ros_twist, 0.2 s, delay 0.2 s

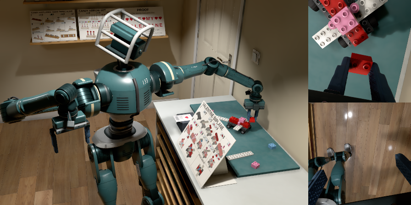R 330 -380 417, 0 0 -100, -2 -100 0, 110. L 208 757 128, 1 0 -100, 52 86 0, 30. Base. Camera 1366 -686 1136, -75 48 -46, 53 85 1

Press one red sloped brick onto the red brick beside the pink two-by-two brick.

right_twist: {linear: {x: 0.000, y: 0.000, z: 0.000}, angular: {x: 0.00, y: 0.00, z: 0.00}}
right_gripper: {position: 0.110}
left_twist: {linear: {x: -0.039, y: 0.011, z: -0.008}, angular: {x: -0.03, y: 0.04, z: 1.23}}
left_gripper: {position: 0.020}
cmd_vel: {linear: {x: 0.000, y: 0.000}, angular: {z: 0.00}}
